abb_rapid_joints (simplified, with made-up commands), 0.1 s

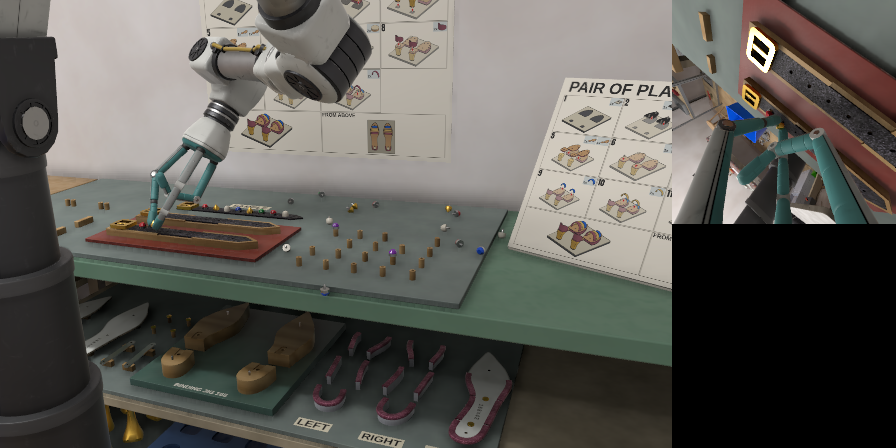R joints 47 10 -69 79 85 -91 149, 401 117 40, -54 32 -78, -8 -94 -33, 34, tips 0 -12 200, -38 -22 123, -13 6 200. Torso joints 510. Base. Camera -457 -575 361, 88 37 -30, 38 -93 -3
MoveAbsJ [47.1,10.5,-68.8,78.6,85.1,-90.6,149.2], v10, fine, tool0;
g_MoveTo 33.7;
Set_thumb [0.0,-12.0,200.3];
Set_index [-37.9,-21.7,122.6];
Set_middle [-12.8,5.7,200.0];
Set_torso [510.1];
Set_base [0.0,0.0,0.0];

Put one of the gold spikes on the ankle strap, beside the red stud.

MoveAbsJ [47.1,10.7,-68.7,79.2,85.1,-90.7,149.7], v30, fine, tool0;
g_MoveTo 18.1;
Set_thumb [0.0,-8.2,199.3];
Set_index [-37.9,-21.6,123.1];
Set_middle [-7.9,2.5,198.5];
Set_base [0.0,0.2,0.0];
